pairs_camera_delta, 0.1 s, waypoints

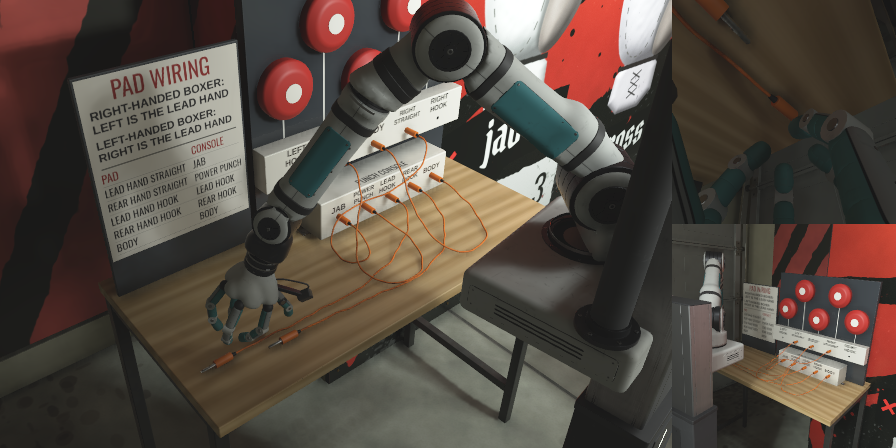R -189 196 1233, -36 80 48, -74 7 -67, 104, tips 0 -119 127, 19 -7 146, 18 25 147, -18 25 147, -19 -6 147. Base. Camera 942, 1 -83 -56

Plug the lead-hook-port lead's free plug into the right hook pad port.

position x=-12 y=+22 z=-14 rotation rx=+0.3 ry=-3.9 rz=-2.2 grip=-1 thumb thumb_x=+0 thumb_y=+0 thumb_z=+0 index index_x=+0 index_y=+0 index_z=+0 middle middle_x=+0 middle_y=+0 middle_z=+0 ring ring_x=+0 ring_y=+0 ring_z=+0 little little_x=+0 little_y=+0 little_z=+0 | base forward=+0 left=+0 turn_left=+0.0
